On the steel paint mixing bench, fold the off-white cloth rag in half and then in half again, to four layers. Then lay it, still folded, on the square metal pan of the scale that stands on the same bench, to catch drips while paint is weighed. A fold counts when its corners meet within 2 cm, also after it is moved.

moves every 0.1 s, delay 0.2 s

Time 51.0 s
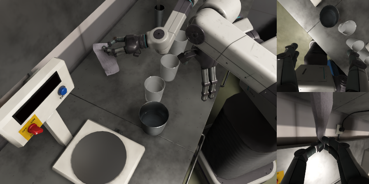C555 R470661429402522500502508400000t500492647i512505648m488505647e582633507 L550629362500600500465500594126t500575645i512426647m488426647e613597296

R500493497497502502500
hold
hold
hold
hold
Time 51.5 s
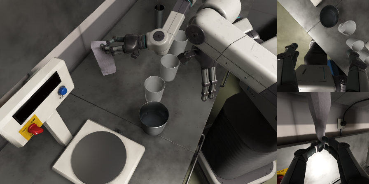C555 R469658427402518503497500400000t500492647i512505648m488505647e579631504 L550629362500600500465500594126t500575645i512426647m488426647e613597296

hold
hold
hold
hold
hold
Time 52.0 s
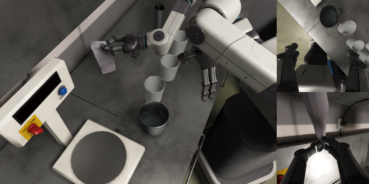C555 R469658427402518503497500400000t500492647i512505648m488505647e579631504 L550629362500600500465500594126t500575645i512426647m488426647e613597296

hold
hold
hold
hold
hold
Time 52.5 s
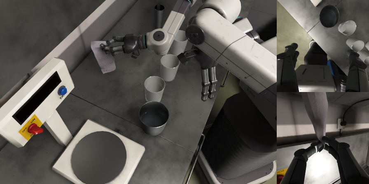C555 R469658427402518503497500400000t500492647i512505648m488505647e579631504 L550629362500600500465500594126t500575645i512426647m488426647e613597296

hold
hold
hold
hold
hold
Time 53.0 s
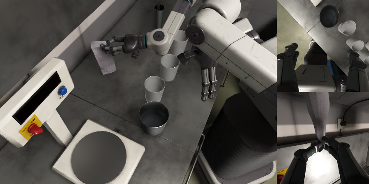C555 R469658427402518503497500400000t500492647i512505648m488505647e579631504 L550629362500600500465500594126t500575645i512426647m488426647e613597296

hold
hold
hold
hold
hold
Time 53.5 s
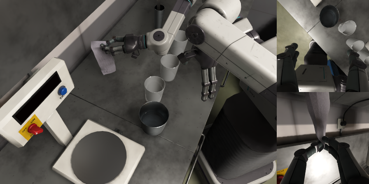C555 R469658427402518503497500400000t500492647i512505648m488505647e579631504 L550629362500600500465500594126t500575645i512426647m488426647e613597296

hold
hold
hold
hold
hold
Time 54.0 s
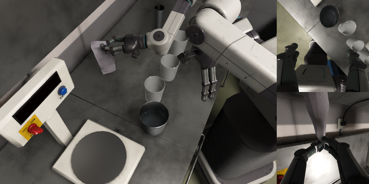C555 R469658427402518503497500400000t500492647i512505648m488505647e579631504 L550629362500600500465500594126t500575645i512426647m488426647e613597296

hold
hold
hold
hold
hold
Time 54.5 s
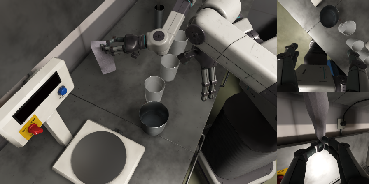C555 R469658427402518503497500400000t500492647i512505648m488505647e579631504 L550629362500600500465500594126t500575645i512426647m488426647e613597296

hold
hold
hold
hold
hold
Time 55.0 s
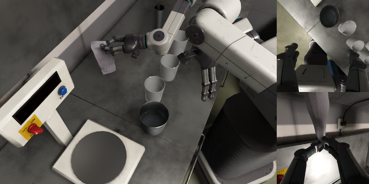C555 R469658427402518503497500400000t500492647i512505648m488505647e579631504 L550629362500600500465500594126t500575645i512426647m488426647e613597296

hold
hold
Re500485493
Re503471487
Re504464483
Re504465481
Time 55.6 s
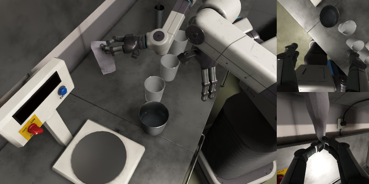C555 R469658427402518503497500400000t500492647i512505648m488505647e579629503 L550629362500600500465500594126t500575645i512426647m488426647e613597296

Re504466479
Re503467476
Re502474480
hold
hold
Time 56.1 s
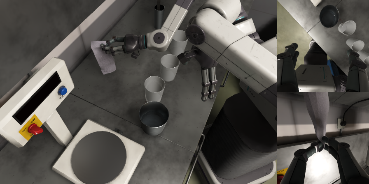C555 R469658427402517503497500400000t500492647i512505648m488505647e583611494 L550629362500600500465500594126t500575645i512426647m488426647e613597296

R501498500
hold
hold
hold
hold
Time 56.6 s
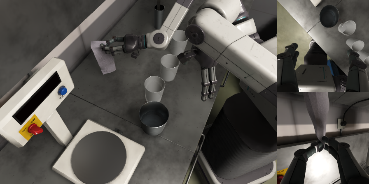C555 R469658427402518503497500400000t500492647i512505648m488505647e584608492 L550629362500600500465500594126t500575645i512426647m488426647e613597296

R503503505497498499500
R504509511495496498500
R505514517492493498500
R505517520490492497500e515536533
R506518521488493497500e516534528
R507516519488496496500e515529522
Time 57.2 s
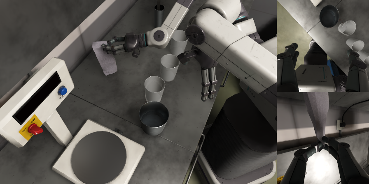C555 R469662431402520496502494400000t500492647i512505648m488505647e587615500 L550629362500600500465500594126t500575645i512426647m488426647e613597296

R507514516487501496500e509523515
R507511514486506496500
R507511515485508495500
R507511516485508495500
R507510517485508495500
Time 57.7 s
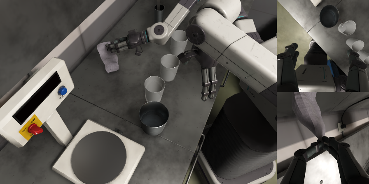C555 R472671441404524488504471404000t500492646i512505648m488505647e595628510 L551629362500600500465500594126t500575645i512426647m488426647e613597296

R507510517485508495500
R507509516485508495500
R507510516485508495500
R507511516485508495500
R508511517486508495500
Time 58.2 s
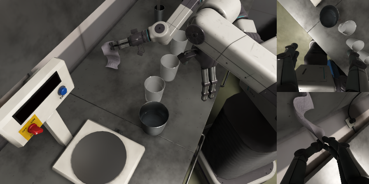C555 R475677449405531494487446417000t500492646i512505648m488505647e599630513 L550629362500600500465500594126t500575645i512426647m488426647e613597296

R509512518488509494500
R509513520490510493500
R509514521490511492500
R510514522490511492500
R510514521490511492500
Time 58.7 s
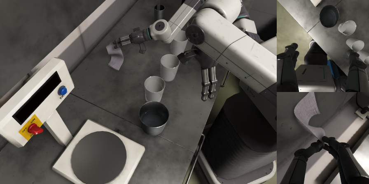C555 R478685459409540500469431435000t500492646i512505648m488505647e604629514 L551629362500600500465500594126t500575645i512426647m488426647e613597296

R510513520491511492500
R508512518492510493500
R507511515494508494500
R507510515496506494500
R507509516497505494500
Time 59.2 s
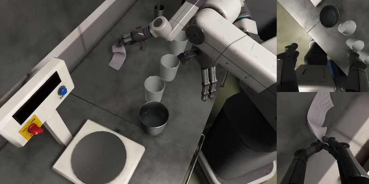C555 R482693470416554509448427455000t500492646i512505648m488505647e607626513 L551629362500600500465500594126t500575645i512426647m488426647e613597296

R507509518498505494500
R507509517498505494500e497492495
R507508515498505495500e496492495
R506507513499504496500
R504503508500502497500
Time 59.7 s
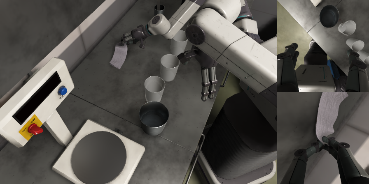C555 R485699479424563514437431465000t500492646i512505648m488505647e608622511 L551629362500600500465500594126t500575645i512426647m488426647e613597296

hold
R501498500
hold
hold
hold
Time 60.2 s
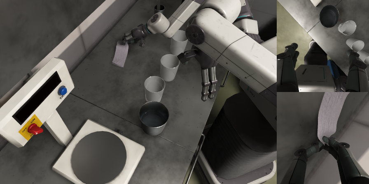C555 R487702483427567516432434468000t500492646i512505648m488505647e608619510 L550629362500600500465500594126t500575645i512426647m488426647e613597296

hold
R501500498t500510496i500492497m500493497
R501501497t500500497i500502498m500502498
Rt500490499i500512499m500512499
Rt500486499i500516499m500516500
R502498500t500486500i500515500m500515500
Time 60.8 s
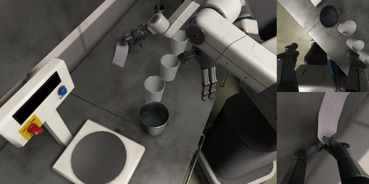C555 R486702482427567516432434468000t500492646i512505647m488505647e607620510 L551629362500600500465500594126t500575645i512426647m488426647e613597296

R503498500t500493500i500508500m500508500
R509498499m500503500
R515497498t500497500i500503500m500503500
R519496497t500491500i500507500m500507500
R518494497500501499500t500493500
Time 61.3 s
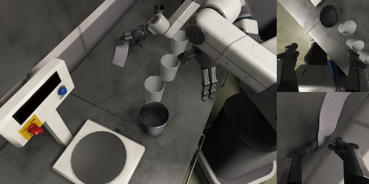C555 R488702482427567516432434468026t500478645i512521646m488521646e609619510 L550629362500600500465500594126t500575645i512426647m488426647e613597296

R513489498501501496500t500493500
R509484497502500492500
R505478495504500488500t500499500e493467475
R504476492504499486500t500497500i500504500m500504500e490472476
R502480491504495487500t500492500i500509500m500510500e491485486
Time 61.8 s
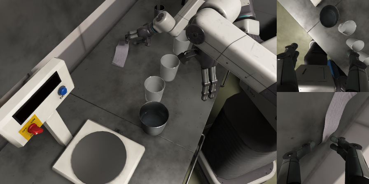C555 R495699481431570518429438467040t500470645i512528646m488527646e613611506 L551629362500600500465500594126t500575645i512426647m488426647e613597296

R500487493503491489500t500487500i500514500m500515500e492500499
R499493496502489490500t500483500i500518500m500518500e493512509
R498494497502487491500t500482500i500519500m500519500e493517512
R498495496502486491500t500482500i500519500m500519500e491514510
R498495494502486491500t500485500i500515500m500514500
